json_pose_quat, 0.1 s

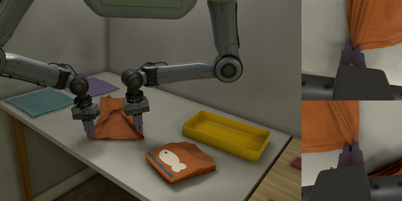R 100 -48 52, -2 -16 -99, 5 -99 16, 3. L 123 143 23, -8 -18 -98, -44 -88 20, 3. Base. Camera -877 160 612, 89 -23 -40, -22 -97 6
{"right": {"position": [0.100, -0.048, 0.052], "rotation": [0.082, 0.996, 0.023, -0.011], "gripper": 0.003}, "left": {"position": [0.123, 0.143, 0.023], "rotation": [0.097, 0.969, -0.227, -0.017], "gripper": 0.003}, "base": [0.000, 0.000, 0.000]}

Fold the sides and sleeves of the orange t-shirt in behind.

{"right": {"position": [0.099, -0.032, 0.042], "rotation": [0.116, 0.993, -0.009, -0.009], "gripper": 0.000}, "left": {"position": [0.123, 0.144, 0.025], "rotation": [0.113, 0.968, -0.222, -0.018], "gripper": 0.001}}
